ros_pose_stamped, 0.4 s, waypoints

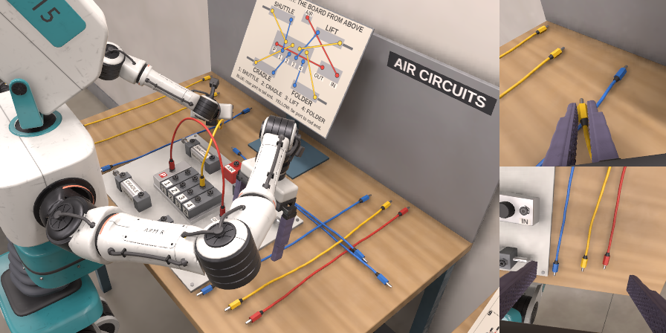R 383 -326 179, -21 -1 -98, 6 -100 0, 128. L 686 294 42, 54 58 -62, 75 -66 3, 14. Base. Camera -70 -924 1000, 45 62 -64, 81 -59 0
right_pose: {position: {x: 0.3831, y: -0.3259, z: 0.1795}, orientation: {x: 0.994, y: 0.028, z: -0.104, w: 0.004}}
right_gripper: {position: 0.1280}
left_pose: {position: {x: 0.6860, y: 0.2940, z: 0.0415}, orientation: {x: -0.818, y: -0.374, z: -0.404, w: 0.167}}
left_gripper: {position: 0.0145}
base: {forward: 0.0000, left: 0.0000, turn_left: 0.000}

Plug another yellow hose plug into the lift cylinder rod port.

right_pose: {position: {x: 0.3833, y: -0.3258, z: 0.1790}, orientation: {x: 0.994, y: 0.028, z: -0.103, w: 0.004}}
left_pose: {position: {x: 0.6191, y: 0.1866, z: 0.0922}, orientation: {x: -0.841, y: -0.481, z: -0.237, w: 0.071}}
left_gripper: {position: 0.0002}
base: {forward: 0.0000, left: -0.0001, turn_left: 0.000}
